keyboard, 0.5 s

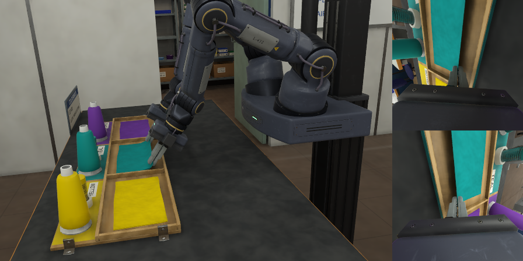R -192 440 1247, -56 82 -10, -81 -57 -15, 2. L -157 441 1041, -57 82 -10, 80 58 14, 2. Base. Camera 470, -1 32 95, 100 5 0

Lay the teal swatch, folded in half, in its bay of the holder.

R> d2 r4 w1 z14 L> d3 r4 w1 z14
